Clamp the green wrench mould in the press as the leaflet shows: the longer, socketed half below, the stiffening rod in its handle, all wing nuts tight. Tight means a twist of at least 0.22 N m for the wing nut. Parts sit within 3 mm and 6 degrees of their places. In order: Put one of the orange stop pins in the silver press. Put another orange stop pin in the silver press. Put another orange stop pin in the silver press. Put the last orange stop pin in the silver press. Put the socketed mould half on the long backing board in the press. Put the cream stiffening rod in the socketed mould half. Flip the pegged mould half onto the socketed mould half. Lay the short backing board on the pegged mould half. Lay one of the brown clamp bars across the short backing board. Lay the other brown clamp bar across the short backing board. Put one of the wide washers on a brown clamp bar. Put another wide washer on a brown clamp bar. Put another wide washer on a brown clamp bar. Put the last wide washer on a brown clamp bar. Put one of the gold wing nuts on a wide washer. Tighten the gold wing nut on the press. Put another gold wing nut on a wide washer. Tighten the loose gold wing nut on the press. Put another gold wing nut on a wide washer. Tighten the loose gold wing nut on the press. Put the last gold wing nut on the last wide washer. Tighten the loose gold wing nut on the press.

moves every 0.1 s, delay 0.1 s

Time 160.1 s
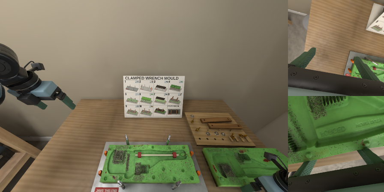C540 R620644263500600500600500499110e645536213 L413576318501598521600500498110e364560261 E500540

R500473496 L543508485497504495500e504490510
R501462499 L553509481496505493500e510497518
R500455500 L559512479496505493500e517506525
R500454501 L561511479496506493500
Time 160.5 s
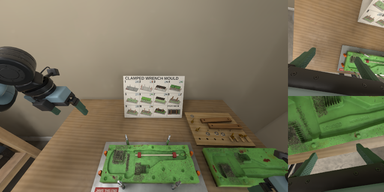C540 R621632262500600500600500498110e642529206 L431579312508598516599493493110e366557266 E500540

R500459500 L562511479495506492500
R500471500 L562511478495506492500
R500482500 L561511478496506493500
R501492500 L561511479496506493500
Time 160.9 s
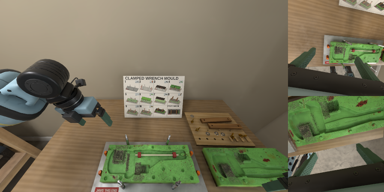C540 R620615262500600500600500498110e638521198 L458584302520598508597482485110e379562279 E500540

L561511478496506492500
L560510478496506492500
L561510478495506493500
L561510479496506493500
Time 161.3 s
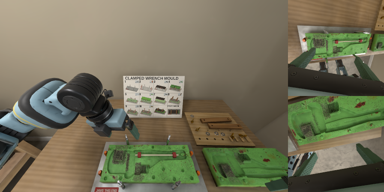C540 R621613262500600500600500498110e637520197 L487590291531595498592469477110e403571294 E500540

L560510479496506492500
R500500500 L560510478496506492500
L559510479496505493500
L554510481496505493500
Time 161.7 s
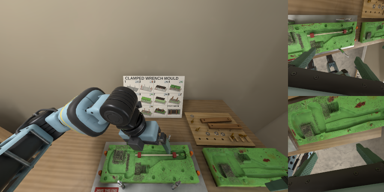C540 R621613262500600500600500498110e637520197 L511594282539591490587460472110e419576298 E500540

L547508484497504494500e536509500
L534506488498503496500e526505500
L521503493499502497500
L509502498
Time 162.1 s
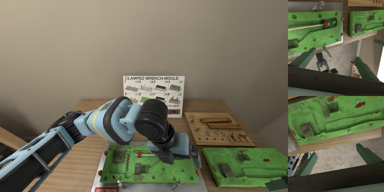C540 R621613262500600500600500498110e637520197 L531597274545588483582452469110e436580298 E500540

hold
hold
hold
hold
